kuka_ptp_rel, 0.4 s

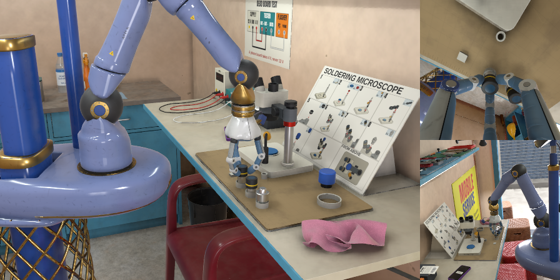R joints -10 18 -17 122 8 41 53, 433 -34 58, 0 0 -100, 40 -92 0, 25, tips 0 -20 146, 18 10 146, -18 10 146. Torso joints 541. Base. Camera 397 -1118 507, -4 95 -32, 100 4 -1

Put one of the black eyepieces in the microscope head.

PTP_REL {A1 -4.90, A2 -9.90, A3 -0.57, A4 -3.23, A5 -6.74, A6 11.73, A7 8.94}
GRIP(10.1)
